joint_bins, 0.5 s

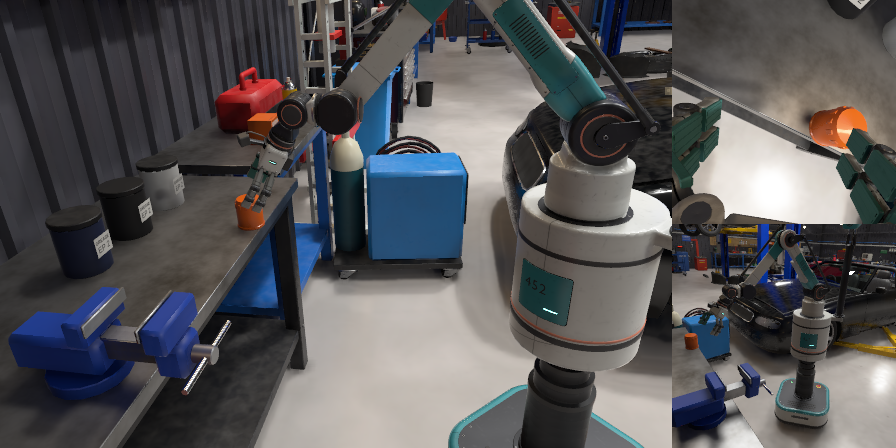R joints 47 40 138 -4 57 -16, 544 -565 153, 33 -43 -84, -53 -82 21, 120. Torso joints 124. Camera 1016 562 633, -48 -76 -43, -83 55 -5

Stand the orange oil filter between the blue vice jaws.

160 141 121 154 129 155 255 128
